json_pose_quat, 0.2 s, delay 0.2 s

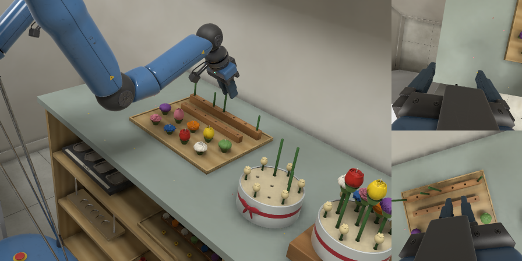R 667 -250 158, 49 -5 -87, -11 -99 0, 22. L 400 238 194, 41 3 -91, -2 -100 -4, 94. Base. Camera -297 -1005 739, 63 58 -52, 71 -70 8
{"right": {"position": [0.667, -0.250, 0.158], "rotation": [0.014, 0.965, -0.053, 0.255], "gripper": 0.022}, "left": {"position": [0.400, 0.238, 0.194], "rotation": [0.019, -0.978, 0.014, -0.208], "gripper": 0.094}, "base": [0.000, 0.000, 0.000]}

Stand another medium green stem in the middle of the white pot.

{"right": {"position": [0.697, -0.189, 0.144], "rotation": [0.011, 0.965, -0.047, 0.258]}}
